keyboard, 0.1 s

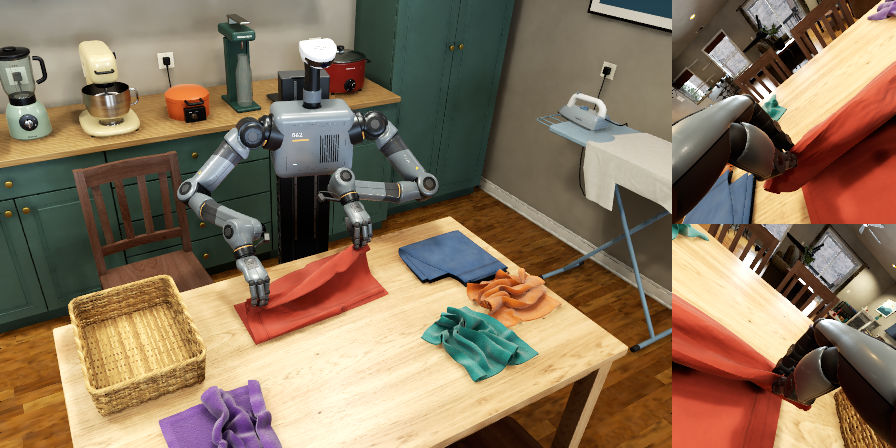R -183 1077 1296, 11 97 -21, 46 -24 -86, 0, tips 16 35 124, 24 51 125, 6 53 126, -13 49 121. L 106 1026 1537, 12 97 -23, -45 25 85, 0, tips 18 -36 124, 24 -52 125, 6 -51 124, -13 -48 121. Base. Camera 1915, 2 53 85, 100 -3 0

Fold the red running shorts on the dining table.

R> a2 f5 w4 k1 l1 x1 L> a5 f9 w8 l1
